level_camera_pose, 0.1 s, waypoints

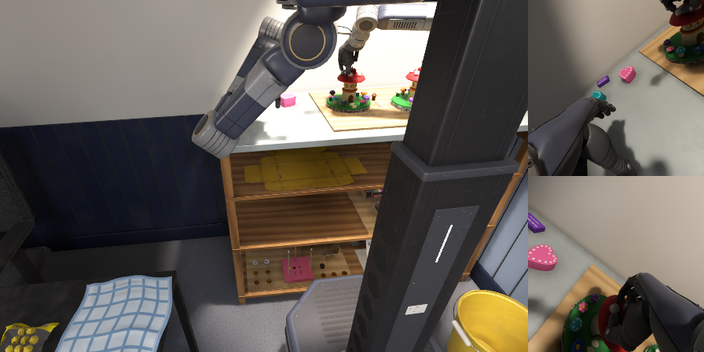R 288 310 1144, 2 100 6, -8 -6 99, 11, tips 18 28 106, 17 66 108, 6 44 72, -10 41 61, -22 40 55. L 25 328 948, 0 100 0, 11 0 -99, 96, tips 15 12 123, 21 -106 124, 4 -106 125, -13 -107 122, -28 -104 102. Base. Camera 1303, -2 55 83, 100 3 0
R572578536502600506492494599011t500500500i500500500m500500500r500500500l500500500 L506582487500600500511500401096t500500500i500500500m500500500r500500500l500500500 B500500500

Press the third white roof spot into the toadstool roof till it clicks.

R572576536501600503492497600005t500505500i501495500m500500502r500499505l501499504
